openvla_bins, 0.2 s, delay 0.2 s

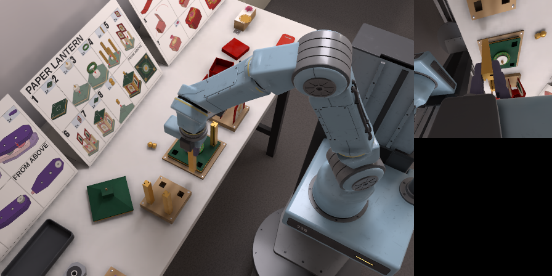R -33 33 1175, 0 57 82, -87 -41 28, 15. Camera 1989, 0 -57 -82

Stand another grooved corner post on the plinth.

130 131 136 128 128 128 29
